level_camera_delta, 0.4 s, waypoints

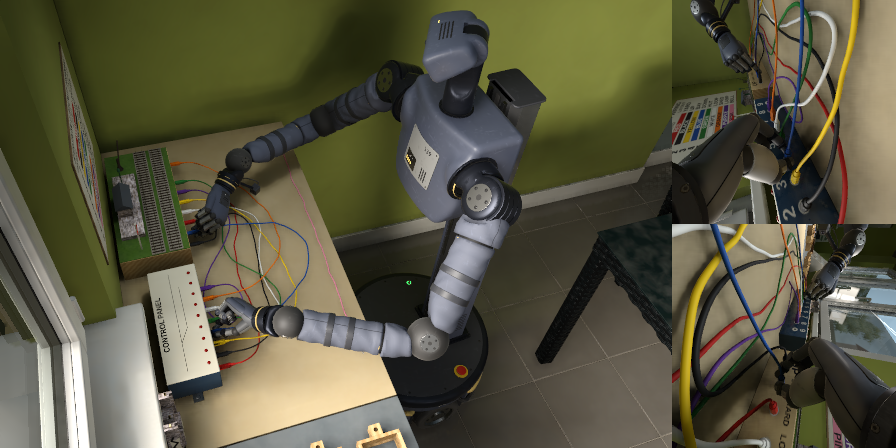R -314 1370 1142, -76 57 -30, 32 -7 -95, 0, tips 14 38 123, 22 56 126, 6 44 65, -9 40 58, -21 40 52. L -219 1370 829, -77 58 -26, 31 -1 -95, 0, tips 15 -38 123, 17 -57 125, 7 -45 63, -10 -43 56, -22 -42 51. Base. Camera 1413, 4 76 65, 100 -5 0

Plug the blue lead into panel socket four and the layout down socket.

R488499497500500501500t507527488i500471484m500501498r499501499l500501499 L494500495500499501500t505466482i506534480m500500500r500500500l501501501
